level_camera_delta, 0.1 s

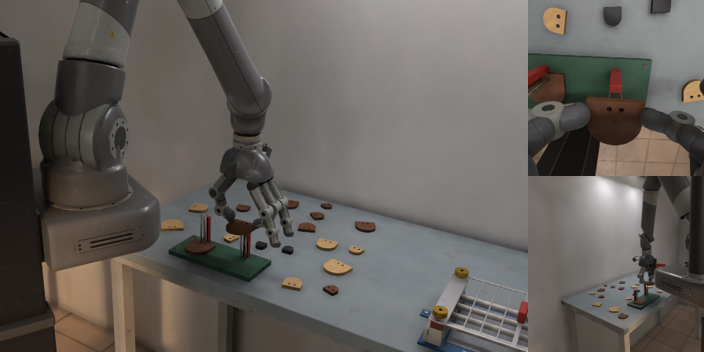R -19 533 1139, 0 100 0, 86 0 -51, 49, tips 0 -38 161, 30 95 176, 0 35 161, -30 96 176. Base. Camera 638, 2 35 94, 100 -5 0

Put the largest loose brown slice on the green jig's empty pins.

R500506500500499500485t500511495i500500500m500484494r500500500
